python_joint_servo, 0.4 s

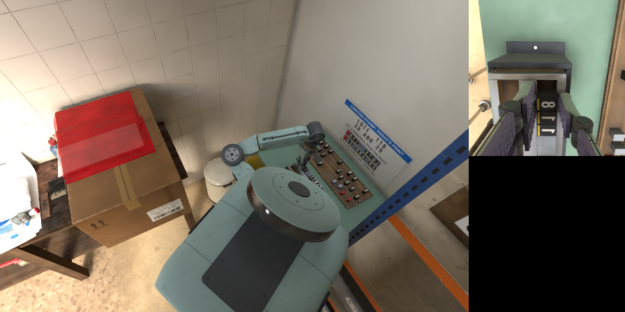R joints -81 104 68 122 -114 -101 -111, 581 107 121, 0 0 -100, 91 -42 0, 25. Torso joints 598. Base. Camera -184 -56 1209, 45 35 -82, 62 -79 0
arm.servo_j([-1.411, 1.818, 1.185, 2.124, -1.989, -1.754, -1.938])
arm.gripper.move(0.025)
torso.move(0.598)
base.move(0.000, 0.000, 0.000)

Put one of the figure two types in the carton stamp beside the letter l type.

arm.servo_j([-1.410, 1.820, 1.184, 2.125, -1.989, -1.753, -1.943])
arm.gripper.move(0.037)
